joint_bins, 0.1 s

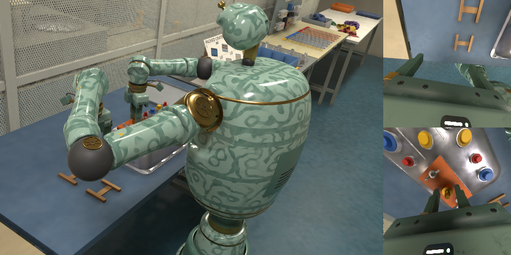R joints 83 3 -82 80 -143 118 147, 456 45 136, 0 -1 -100, -94 34 0, 36. L joints 136 94 -122 136 136 -121 85, 294 383 211, 0 0 -100, 0 -100 0, 110. Torso joints 369. Base. Camera -458 963 839, 50 -72 -48, -76 -63 15

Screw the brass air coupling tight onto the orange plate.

134 131 130 133 131 133 126 177 128 128 128 128 128 128 128 255 128 128 128 128
